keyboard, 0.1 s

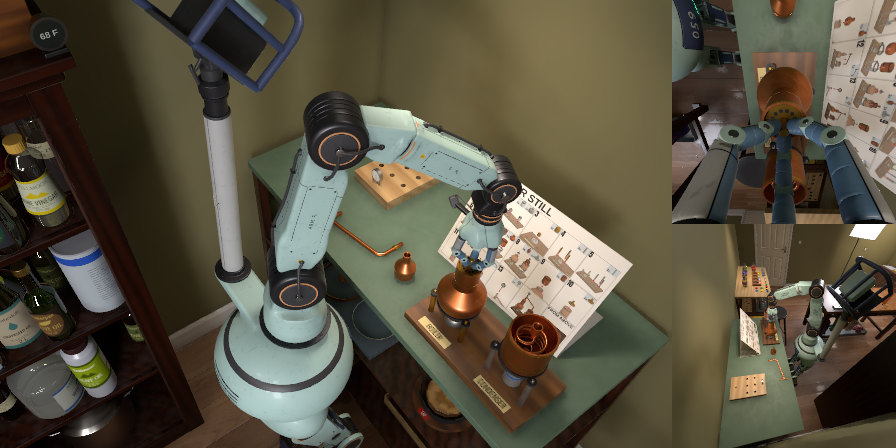R 307 1027 789, -2 100 0, 100 2 8, 6, tips 0 -12 146, 10 6 146, -8 5 146. Base. Camera 2157, 0 75 66, 100 0 0

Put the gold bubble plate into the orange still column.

> f2 x6
